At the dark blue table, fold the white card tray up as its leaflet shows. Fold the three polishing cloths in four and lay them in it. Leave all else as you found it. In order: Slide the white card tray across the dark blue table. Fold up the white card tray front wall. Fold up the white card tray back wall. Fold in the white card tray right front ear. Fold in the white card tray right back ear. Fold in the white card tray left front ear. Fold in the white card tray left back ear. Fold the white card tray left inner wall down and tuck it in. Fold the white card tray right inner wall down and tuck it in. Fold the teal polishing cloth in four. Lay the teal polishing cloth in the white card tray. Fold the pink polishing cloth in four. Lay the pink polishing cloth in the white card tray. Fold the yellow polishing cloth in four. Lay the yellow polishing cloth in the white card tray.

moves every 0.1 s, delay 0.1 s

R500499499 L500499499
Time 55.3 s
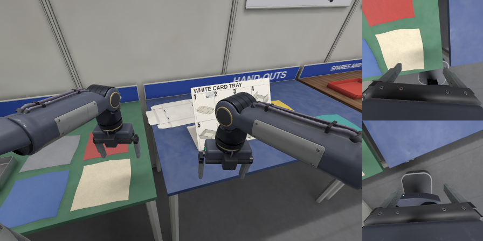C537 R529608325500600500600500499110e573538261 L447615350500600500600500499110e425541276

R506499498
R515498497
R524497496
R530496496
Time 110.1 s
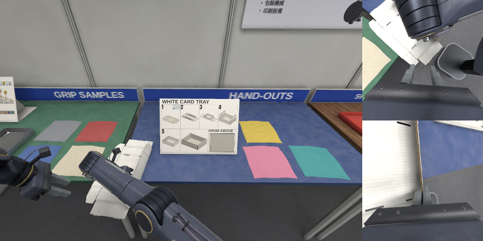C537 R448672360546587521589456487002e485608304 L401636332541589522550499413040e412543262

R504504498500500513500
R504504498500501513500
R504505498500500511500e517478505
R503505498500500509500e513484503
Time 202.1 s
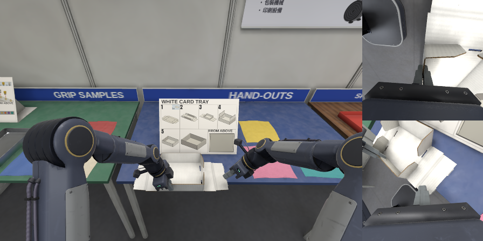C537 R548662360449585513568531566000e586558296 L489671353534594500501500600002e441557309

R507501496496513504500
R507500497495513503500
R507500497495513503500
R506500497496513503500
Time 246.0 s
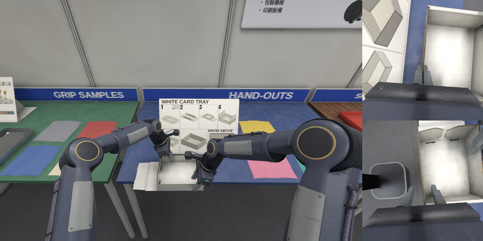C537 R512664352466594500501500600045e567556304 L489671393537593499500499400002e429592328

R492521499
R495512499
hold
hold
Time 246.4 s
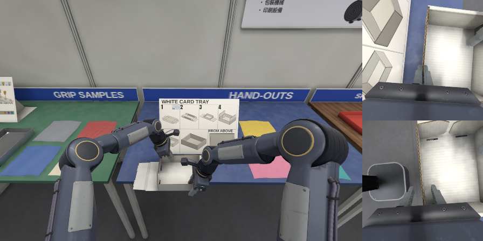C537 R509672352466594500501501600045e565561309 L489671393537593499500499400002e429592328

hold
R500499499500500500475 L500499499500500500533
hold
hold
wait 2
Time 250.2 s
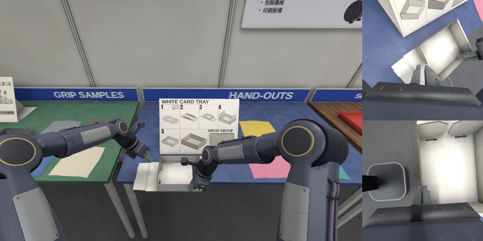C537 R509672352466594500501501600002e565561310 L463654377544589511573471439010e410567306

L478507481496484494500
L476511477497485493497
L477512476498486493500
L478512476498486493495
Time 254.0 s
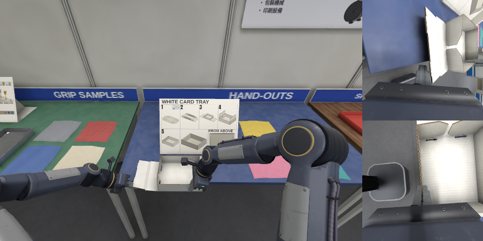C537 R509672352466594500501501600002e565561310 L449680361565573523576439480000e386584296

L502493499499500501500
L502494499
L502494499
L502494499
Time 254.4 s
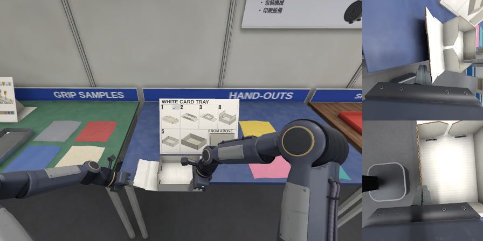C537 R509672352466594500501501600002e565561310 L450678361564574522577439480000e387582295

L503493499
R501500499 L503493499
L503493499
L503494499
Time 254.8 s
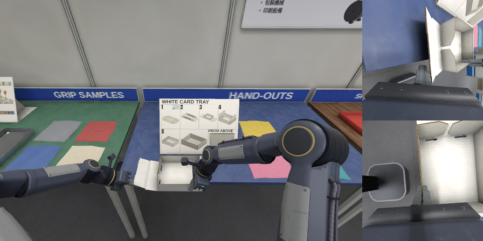C537 R509672352465594500501501600002e565561310 L450675360564574522577439480000e388580295

L503494499499500500500
L503494499
L503494499
L503494499
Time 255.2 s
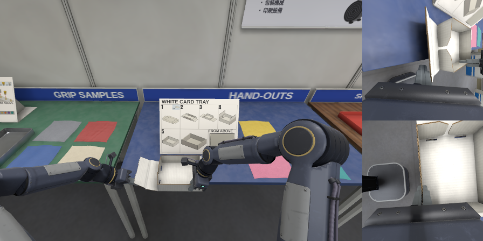C537 R509672352465594500501500600002e565561310 L451673360564574521577439481000e389578295

L503493499
L504493499
L504494499
L504494499499500500500
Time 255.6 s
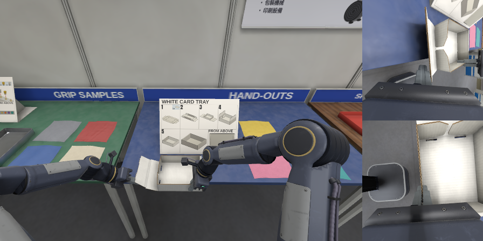C537 R509672352465594500501500600002e565561310 L453671360564574521577439481000e390576294

L504494499
L504494499
L504495499
L504495499
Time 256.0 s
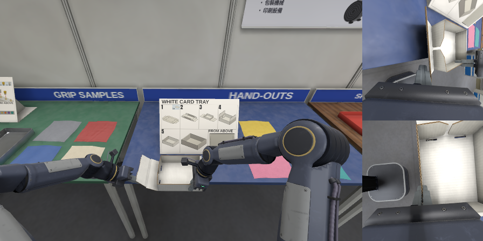C537 R509672352465594500501500600002e565561310 L454669360564574520577439482000e391574294

L504494499
L504494499
L504494499
L504495499499500500500
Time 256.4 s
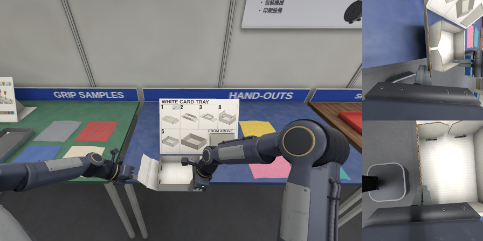C537 R509672352465594500501500600002e565561310 L456667360564574520577439482000e392573294

L505495499
L505495499
L505495499
L505495499
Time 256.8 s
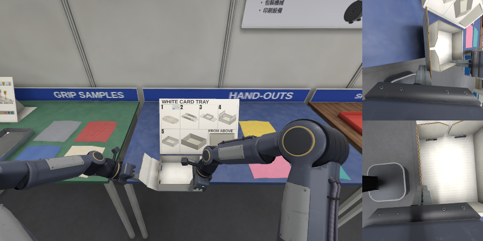C537 R509672352465594500501500600002e565561310 L457665360564574520577438482000e393572294

L504495499
L503497499
hold
L501499499
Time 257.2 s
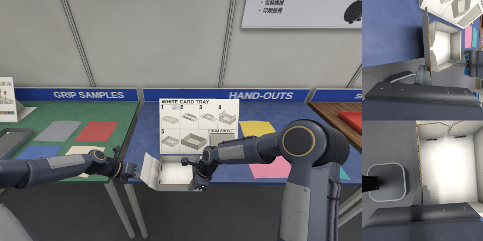C537 R509672352465594500501500600002e565561310 L459664360564574520577438482000e394571294

hold
L501498499500500499510
L503497499499500499508
L504496499498500500500
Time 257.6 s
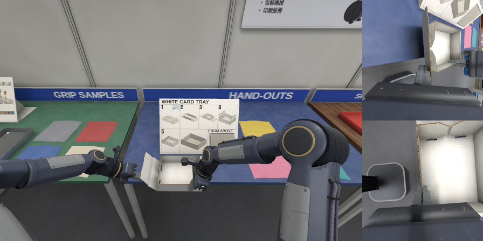C537 R509672352465594500501500600002e565561310 L459664360565574520576438483000e394571294

L505495500498500500514
L505496501498500500500
L505497502498500500500
L504497503498500500519
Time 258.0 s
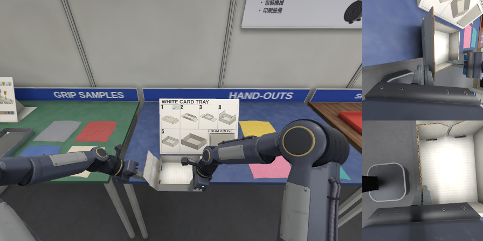C537 R509672352465594500502500600002e565561310 L461662361564575517577437485006e395570295

L504497504498500500500
L504498504498500500500
L504498504498500500511
L504498503497500499500
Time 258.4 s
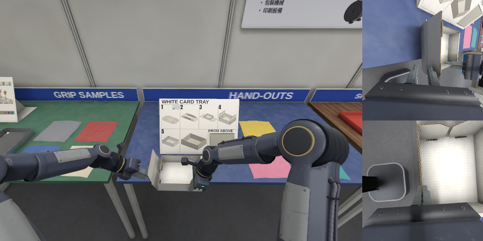C537 R510672352466594500502500600002e565561310 L462662362564575514577437487032e397570297

L504498503
L504498503498500500511
L505498504497500500500
L505497504
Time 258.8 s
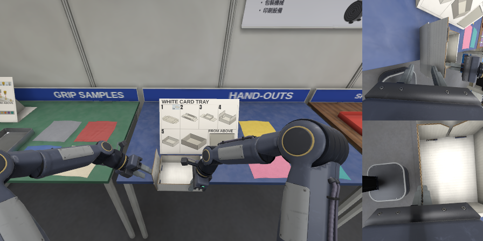C537 R510672352466594500502500600002e565561310 L464661364565575511576436489046e399570299

L504498503498500500500
L504498502498500501504
L505497502498500501500
L505497502498500500500
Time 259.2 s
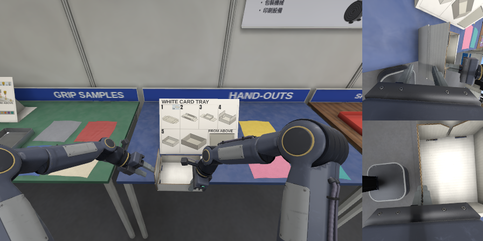C537 R509672352466594500502500600002e565561310 L465661365564576508577436491050e401570302

L505496502
R500500499500499500500 L504497502499499500500
L505497501498499501500
L506497501
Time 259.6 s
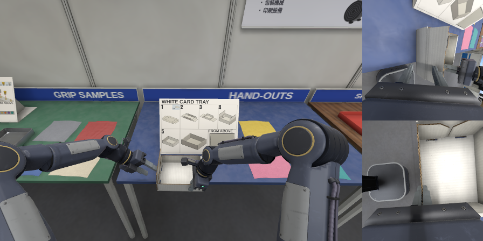C537 R510672352466594500502500600002e565561310 L467659367564576507577436493050e402570303

L506497500499500502500
L505497500499500502500
L506498500499500502500
L506499500499499502500
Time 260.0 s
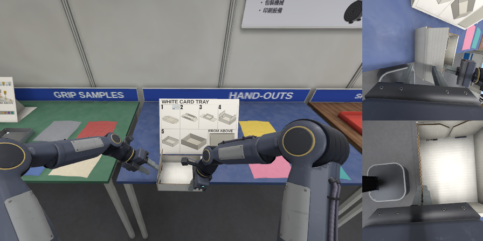C537 R509672352465594500502500600002e565561310 L469659367562578505578438494050e405569304

L507499499499499503500
L507500499498500503500
L507501499498500503500
L506501499499500503500
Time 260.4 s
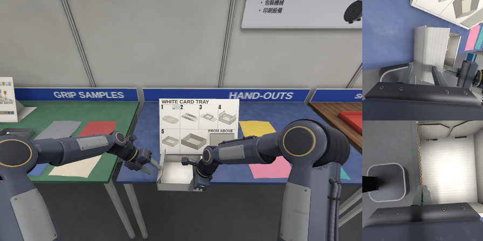C537 R510672352465594500502500600002e565561310 L471659367558581504581442496050e408568305

L507501499499500504500
L507501499498499504500
L507502499498499504500
L506503500499500504500
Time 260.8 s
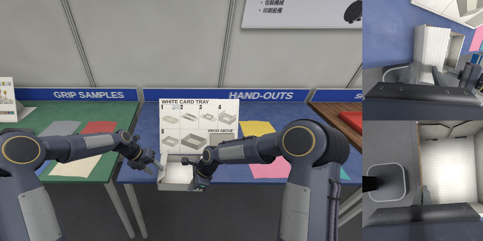C537 R510672352466594500502500600002e565561309 L473660367553585502585447498050e412566307

L506503501499500504500
L506502501499500504500
L506501501499500504500
L506501500499500503500
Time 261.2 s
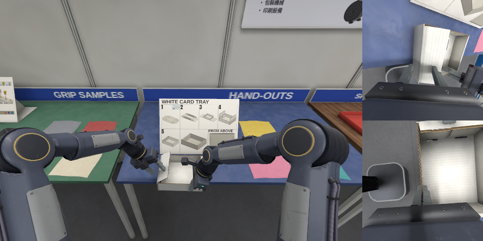C537 R510672353466594501502500600002e565561309 L475661367548588500588452498050e417566309

L506501500499499503500
L506501500499499503500
L505502500500500504500
L504503500500500504500
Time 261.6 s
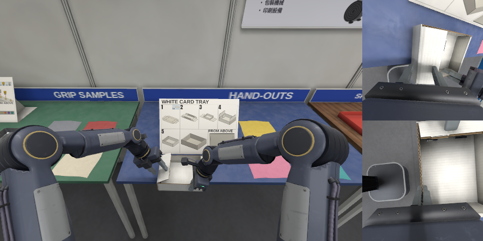C537 R510672352466594500502500600002e565561309 L477661368544590499590456499050e420565310

L503504499500500504500
L502504499500500504500
L501505499500500504500
L501504499500500504500
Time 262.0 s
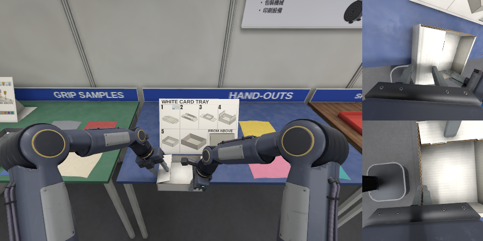C537 R510672352466594500502500600002e564561310 L478663368539592499592461499050e424564311

L501504499500500504500
L500503499
L500502499
hold
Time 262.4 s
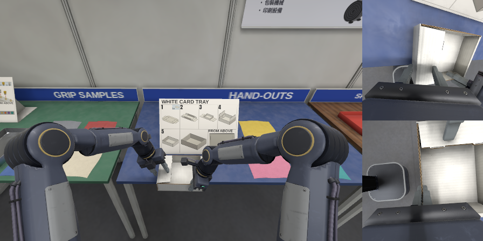C537 R509672352466594500502500600002e564561310 L478664368535594499594465499050e426564312

L500501499500500501500
hold
hold
hold
hold
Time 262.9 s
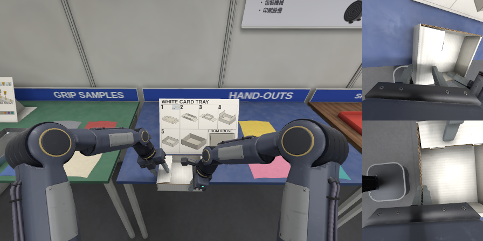C537 R509672352466594500502500600002e564561310 L478664368535594499594465499050e427564312

L500501499500500502500
L500502499500500504500
L500503499501499504497
L500503499501499504500
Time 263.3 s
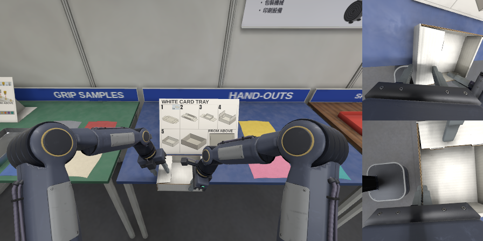C537 R509672352466594500502500600002e564561310 L478664368532595499595468499050e428564312

L500502499500500504500
L500502500500500505500
L500503500500500505500
L500503500500500505500
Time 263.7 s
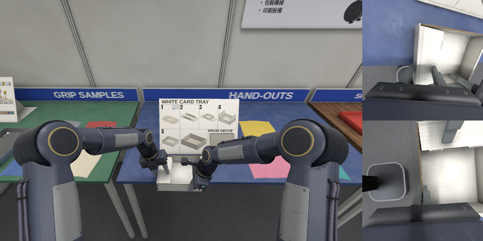C537 R509672352466594500502500600002e564561310 L478666368526596500596474499047e431563312

L500502499500500505500
L500502499500500505497
L500503499500500505500
L500503499500500505500
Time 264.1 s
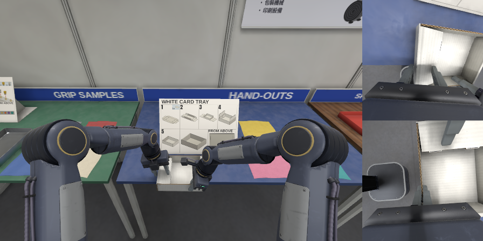C537 R509672352466594500501500600002e564561310 L478666368520598500598480499047e435562313

L500502499500500506500
L500503499500500506500
L500504499500500505496
L499505499500500505500
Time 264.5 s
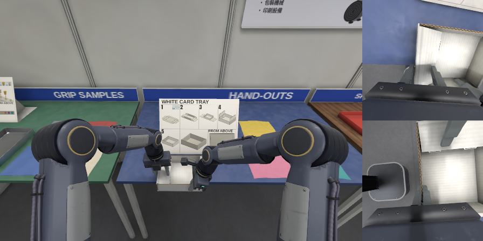C537 R509672352466594500501500600002e564561310 L478667368512599500599488499044e440562313

L499505499500500505496
L499506499500500505500
L499507499500500504495
L499507499500500503500
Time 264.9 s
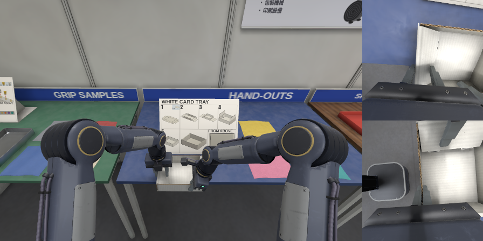C537 R509672352466594500501500600002e564561310 L477669368504600500600496499038e444562314

L500507499500500502500
L500508499500500502495
L499509499
L500509499
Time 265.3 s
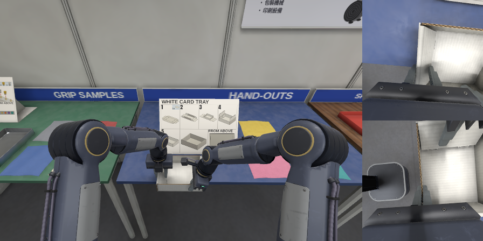C537 R509672352466594500501500600002e565561310 L477671368500600500600500499030e446563315

L500509498
L499506498
hold
hold
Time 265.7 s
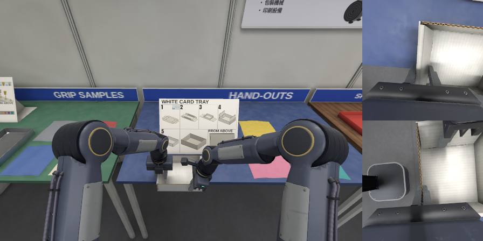C537 R509672352466594500501500600002e564561310 L476674368500600500600500499030e447564316

hold
L500500499500499500497
L499500498500499500490
L498499499500500500490
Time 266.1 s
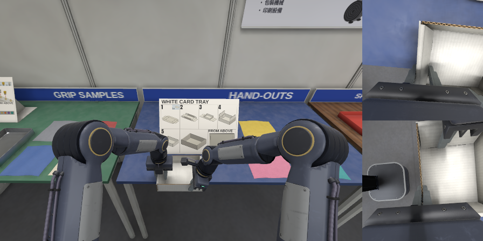C537 R509672352466594500501500600002e565561310 L476674368500600500600500499030e447564316

L498499499500500500490
L498499499
hold
L499499499500500501492
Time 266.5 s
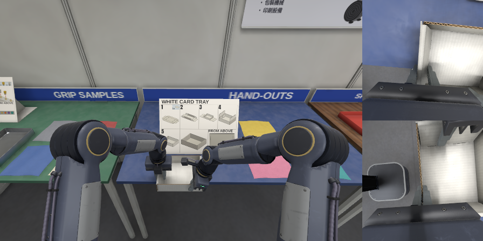C537 R509672352466594500501500600002e565561310 L476674368501600500600499499024e446564315

hold
L499499499
L499499499500500501490
L498499499
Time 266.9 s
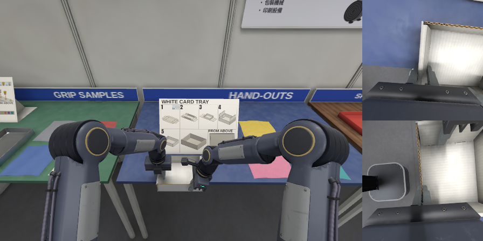C537 R509672352465594500501500600002e565561310 L475673368501600500600499499020e445564315

hold
hold
L499500499500500502491
L498499499500500502491
